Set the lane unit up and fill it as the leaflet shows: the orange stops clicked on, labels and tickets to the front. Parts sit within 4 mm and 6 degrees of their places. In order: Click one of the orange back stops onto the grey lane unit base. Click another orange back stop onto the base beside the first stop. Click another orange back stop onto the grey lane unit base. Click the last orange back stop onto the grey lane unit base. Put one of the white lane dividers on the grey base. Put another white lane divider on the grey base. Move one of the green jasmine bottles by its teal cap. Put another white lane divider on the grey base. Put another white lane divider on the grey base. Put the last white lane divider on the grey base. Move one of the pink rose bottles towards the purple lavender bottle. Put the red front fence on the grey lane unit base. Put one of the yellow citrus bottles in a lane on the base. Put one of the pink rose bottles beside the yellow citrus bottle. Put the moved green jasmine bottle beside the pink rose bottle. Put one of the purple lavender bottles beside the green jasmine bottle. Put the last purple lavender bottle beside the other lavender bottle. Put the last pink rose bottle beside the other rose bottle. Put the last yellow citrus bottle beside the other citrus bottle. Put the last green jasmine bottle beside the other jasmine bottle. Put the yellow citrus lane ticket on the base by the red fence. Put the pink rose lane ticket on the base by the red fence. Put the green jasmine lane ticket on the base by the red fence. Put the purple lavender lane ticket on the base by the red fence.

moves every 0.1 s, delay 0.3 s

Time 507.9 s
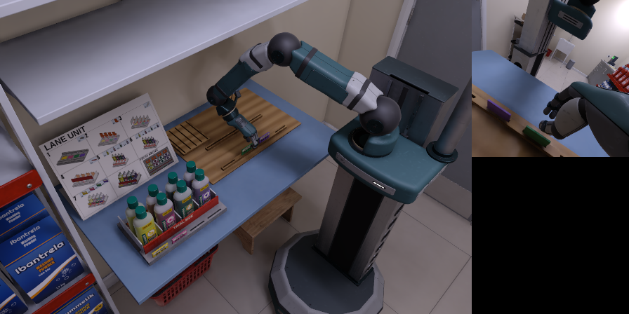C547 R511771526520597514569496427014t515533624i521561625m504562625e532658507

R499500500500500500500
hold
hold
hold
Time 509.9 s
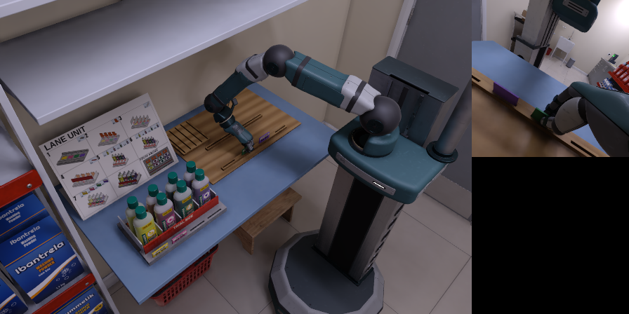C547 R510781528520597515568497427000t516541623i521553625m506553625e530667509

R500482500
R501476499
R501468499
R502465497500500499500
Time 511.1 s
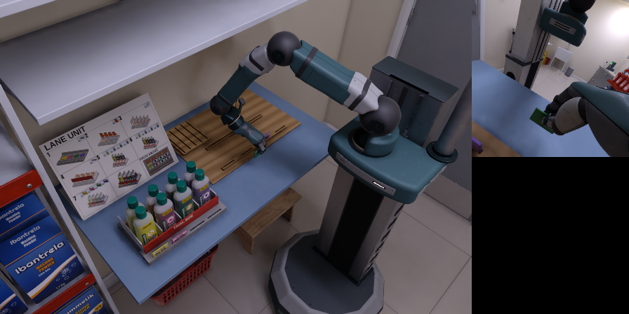C547 R523769513530594514570488429000t516541623i521553625m505553625e532653502

R550488486507501518500
R541491487505500514500
R523496492503500507500
R508498497501500502500
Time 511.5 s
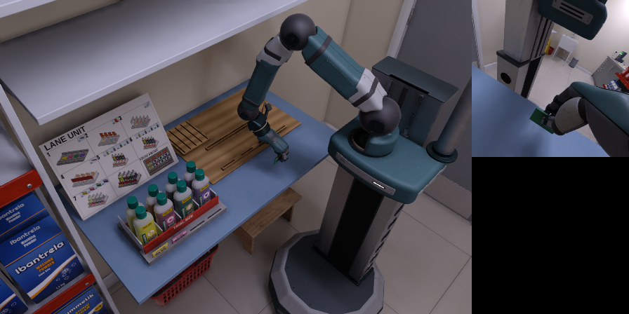C547 R543768505515596522569505428000t516541623i521553625m505553625e540637498

hold
R500500500
hold
hold
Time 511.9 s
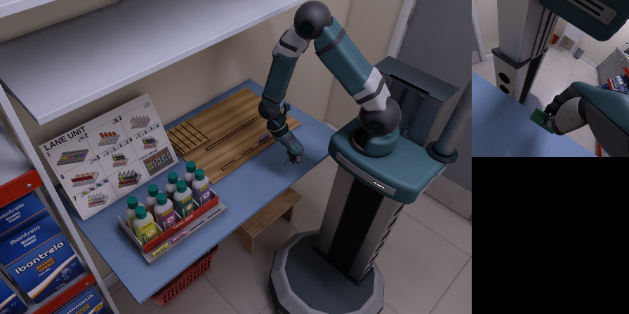C547 R551766502506597525568515428000t516541623i521553625m505553625e548628496

hold
B502500500
B509500500
B519500500
B529500501
B539500501
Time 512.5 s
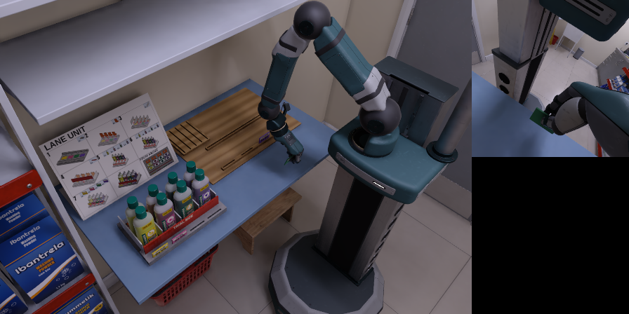C547 R551766502506597525568514428000t516541623i521553625m505553625e548628496

Rt505538477m501484491 B547500501
B555500501
B561500501
B566500501
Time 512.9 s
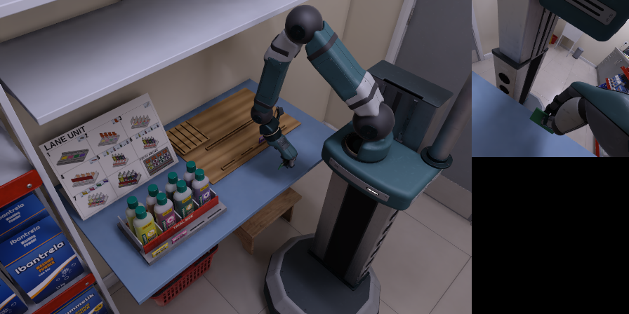C547 R543766495506597525568514428000t516541623i521553625m505553625e540628488

Ri498473484m503486492 B569500501
B572500501
B573500501
B572500501
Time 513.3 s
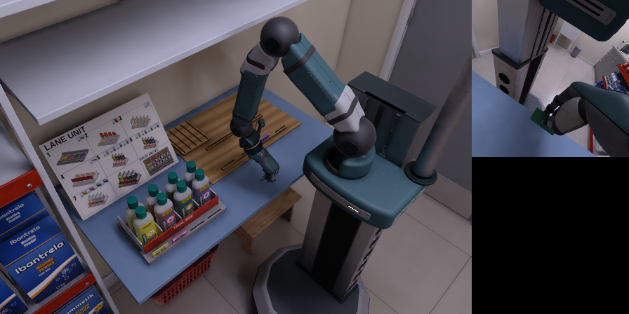C547 R525766478506597525568514428000t515541623i520553625m502552625e522628471

B569500501
B565500501
B560500501
B553500501
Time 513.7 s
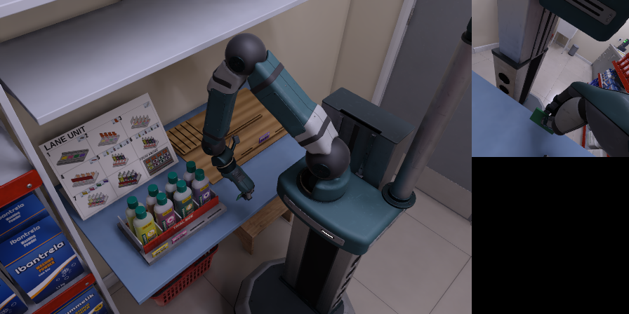C547 R503766457506597525568514428000t516541623i521553625m504553625e500628451

B545500501
B537500501
B528500501
B518500500
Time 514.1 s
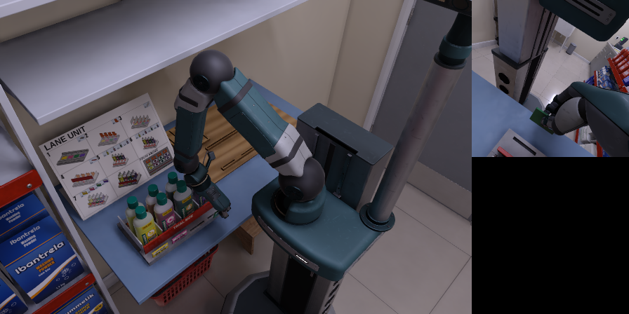C547 R484766440506597525568514429000t516541623i521553625m504553625e482628433

hold
hold
hold
R493497504502501502500 B501500500
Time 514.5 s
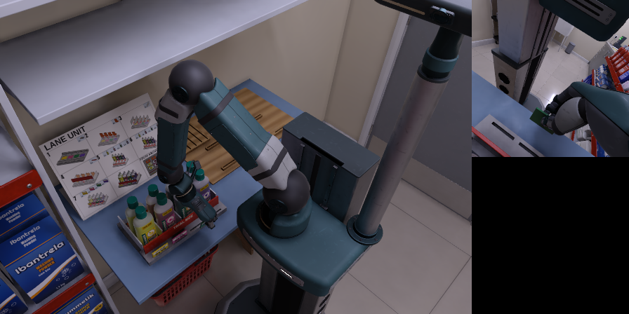C547 R475766431506597525569514429000t516541623i521553625m504553625e473628425

R485497506503503503500
R482510507504503503500
R483526507503503502500
R488528505502502501500
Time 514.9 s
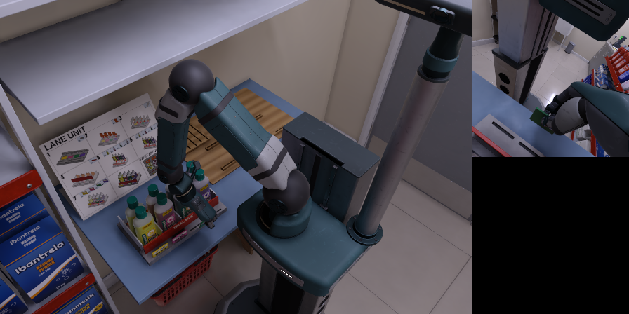C547 R474766432505596526568516428000t516541623i521553625m504553625e473627424

R493521502501501500500
R498511500
hold
R501500500500500500500
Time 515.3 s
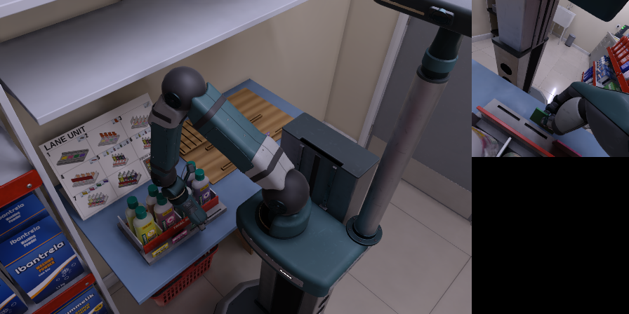C547 R467773434504595530565520426000t516541623i521553625m504553625e467634426

hold
hold
hold
hold
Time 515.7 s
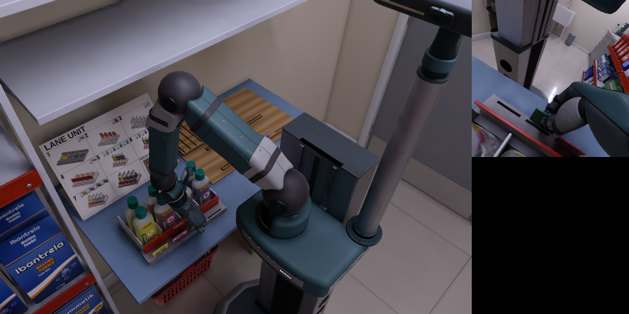C547 R467776434504595530564521426000t516541623i521553625m504553625e465636427

R500500505498498501500
R501500508497496502500
R501501507t504537477m501485490
R500502502499499500500
R500504499
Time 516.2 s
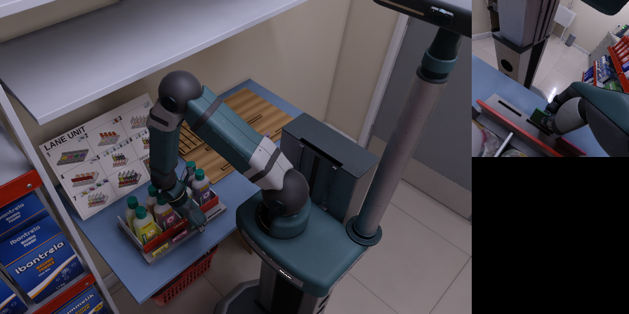C547 R467776435503596529565520427000t516541623i521553625m504553625e466636427

R500504499
hold
hold
R500500500
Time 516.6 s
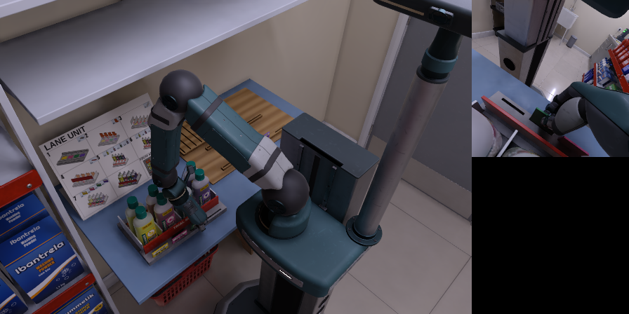C547 R467778436502596527567519428000t516541623i521553625m504553624e466637429

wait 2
Rt503532483i498477487m501487493
Rt502525488i498481491m501490495
R500500501500499501500t501519492i499486493m500492496
R499501502t500515494i499488494m500493496
R498503502500499502500t499513496i498490496m499494497
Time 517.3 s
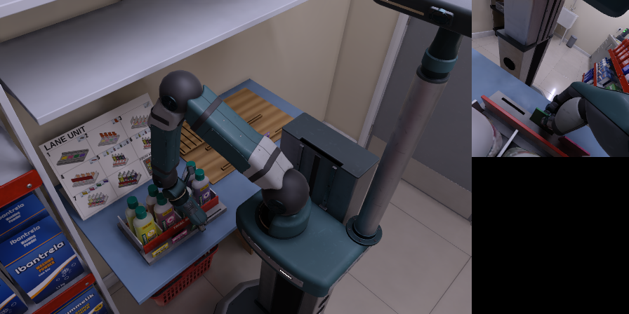C547 R467778436502596527567519428000t516541623i521553625m504553624e466638429

R498505502500498502500t499512496i498492497
R498505501500498502500t500511496i499493497m500495498
R498504501500498502500t500511496m500496498
R498504501500498502500t500510496i499494497
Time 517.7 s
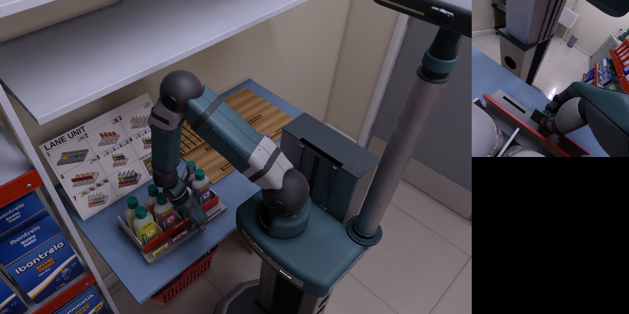C547 R467778437500596527567520429000t515539624i522553624m505553625e466638430

R499504501t500510497i499494498
R499503500500499501500t500509497i500495498
hold
hold
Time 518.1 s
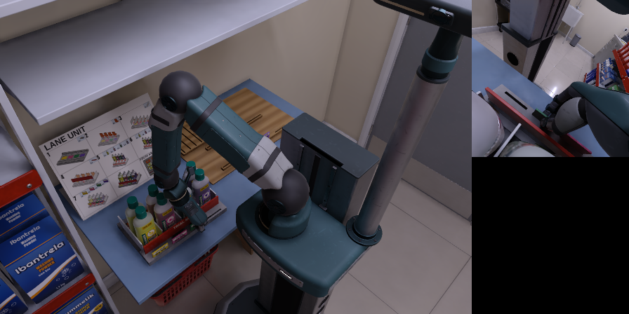C547 R466780437496596527568522430000t515538624i521553624m504553625e465639430

Rt500510497
Rm501497499
hold
hold
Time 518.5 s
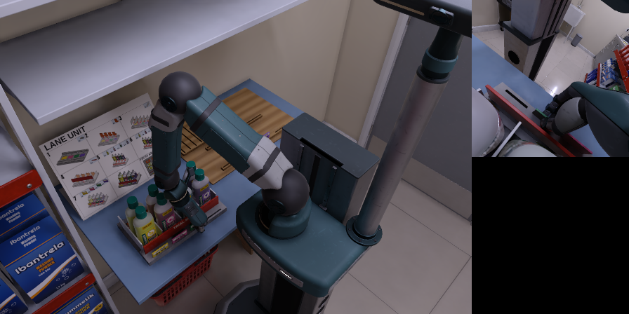C547 R466781437495596527569522431000t515538624i521552624m504553625e465639430

Rt500499500i499503500m500503500
hold
Ri499503500m499503500
Rt500501500i499503500m499503500
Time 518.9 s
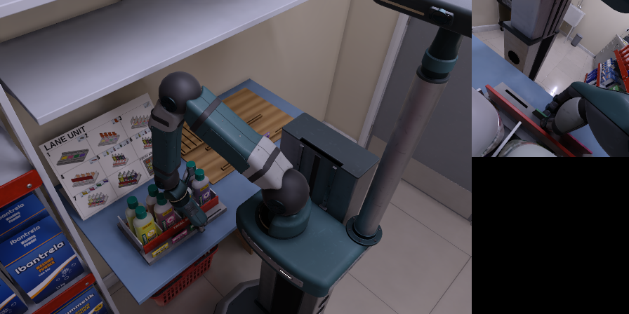C547 R466781437495596527569522431000t515538624i521553624m505553625e465639430

Ri500503500m500503500
Rm500503500
Ri501503500m500503500
Rm500503500
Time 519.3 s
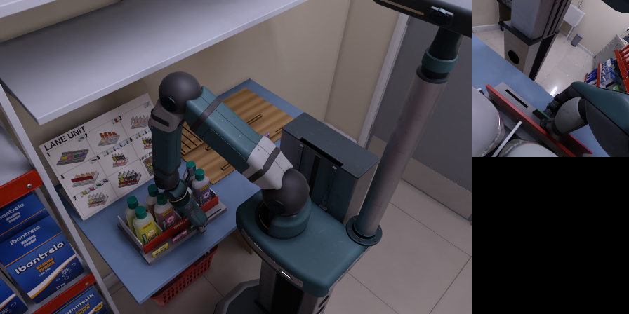C547 R465781437495596527569522431005t515537624i520557624m504557625e465639430

Ri500503500m500503500
Ri500503500m500503500
Ri500503500m500503500
Ri500504501m500503500
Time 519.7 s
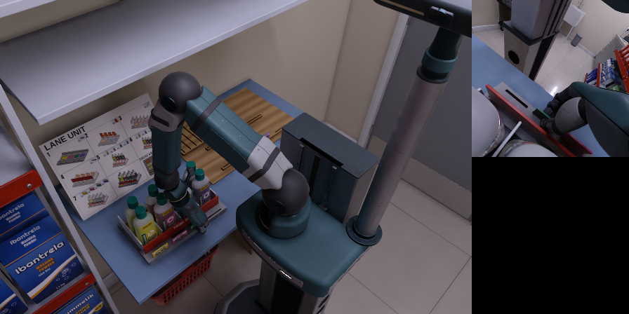C547 R466781437495596527569522431008t515537625i521560624m504561625e465639430

Ri501509501m500508500
hold
R500498500i500505500
R501486499500500499500
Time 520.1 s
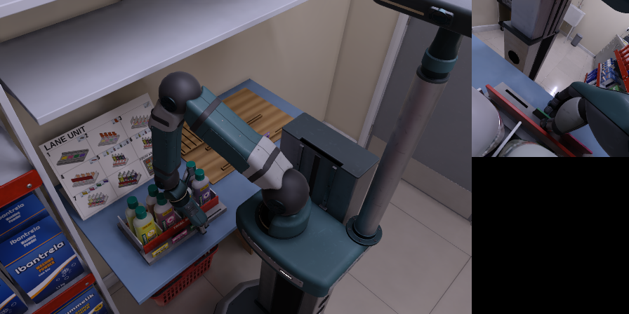C547 R466781437495596527569522431012t515537625i521564625m504564625e465639430

R502472496
R506463486500498497500
R509464478500497496500
R506477483500498496500
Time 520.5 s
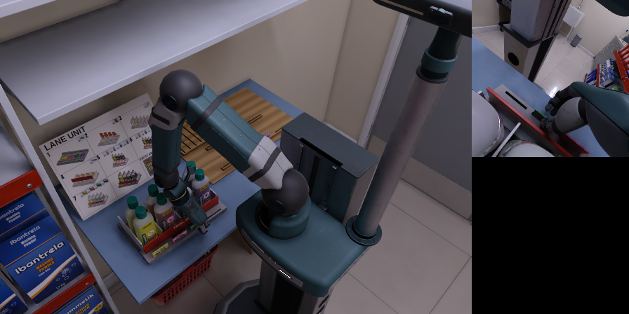C547 R466777437496596526569522431018t515538624i521570625m504571625e466637430

R502492493i500501500
hold
hold
hold
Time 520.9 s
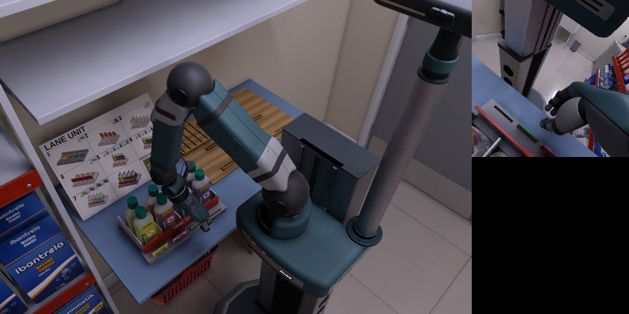C547 R468765430499596527572519433018t515538624i521571625m504571625e472627422

R501500500 B496500500
B489500500
B480500500
B472500500
